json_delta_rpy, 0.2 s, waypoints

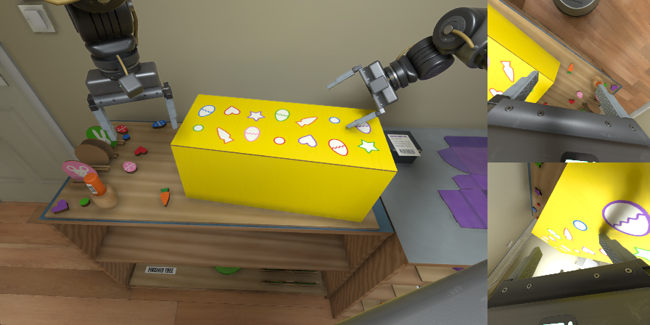R 577 -455 303, 28 72 -63, -76 -23 -60, 110. L 555 48 367, 0 0 -100, 0 100 0, 110. Base. Head -18 47. Camera 125 -26 673, 65 -21 -73, -31 -95 0

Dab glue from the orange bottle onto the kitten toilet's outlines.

{"right": {"position": {"x": 0.8, "y": -0.6, "z": -1.0}, "rotation": {"roll": 0.3, "pitch": -0.2, "yaw": -0.2}}, "left": {"position": {"x": 1.2, "y": -0.6, "z": -0.2}, "rotation": {"roll": 0.0, "pitch": 0.1, "yaw": 0.0}}}
